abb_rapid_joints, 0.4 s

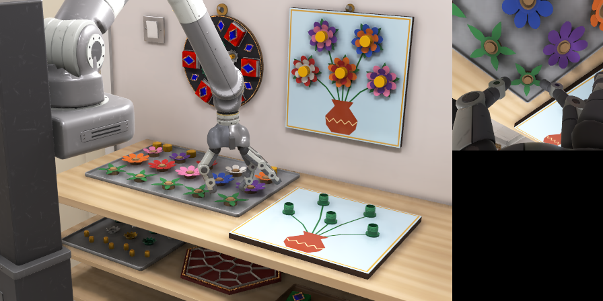R joints -25 55 -26 112 47 28 -13, 546 13 859, 2 -2 -100, 80 -60 3, 58, tips 0 -46 176, 30 125 157, 0 35 178, -30 125 157. Torso joints 902. Base. Camera -680 -1134 1527, 69 65 -32, 69 -72 1
MoveAbsJ [-24.7,55.4,-25.9,111.6,47.3,28.2,-12.5], vmax, fine, tool0;
g_MoveTo 58.0;
Set_thumb [0.0,-46.3,176.0];
Set_index [30.3,124.6,156.8];
Set_middle [0.0,35.0,178.1];
Set_ring [-30.3,124.6,156.8];
Set_torso [902.4];
Set_base [0.0,0.0,0.0];

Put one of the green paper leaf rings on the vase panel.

MoveAbsJ [-24.8,55.7,-26.1,111.9,49.4,27.9,-13.5], vmax, fine, tool0;
g_MoveTo 42.8;
Set_thumb [0.0,-39.2,175.9];
Set_index [30.3,125.6,156.8];
Set_middle [0.0,32.7,177.9];
Set_ring [-30.3,125.6,156.8];
